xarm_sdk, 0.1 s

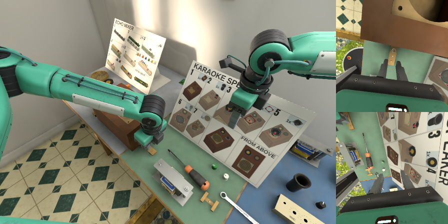R 465 -176 224, 0 -1 -100, 78 -63 0, 50. L 460 99 54, 8 11 -99, 81 -59 0, 24. Base. Camera 135 6 593, 68 5 -73, 8 -100 0
right.set_servo_cartesian([465.2, -175.8, 223.9, 179.8, 0.3, 51.0])
right.set_gripper_position(383)
left.set_servo_cartesian([460.0, 99.4, 53.7, -179.8, -8.0, 53.9])
left.set_gripper_position(183)
base.move(0.0, 0.0, 0.0)

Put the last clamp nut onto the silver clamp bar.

right.set_servo_cartesian([465.2, -176.0, 223.9, 179.8, 0.3, 51.0])
left.set_servo_cartesian([468.9, 110.6, 47.0, -180.4, -7.9, 53.9])
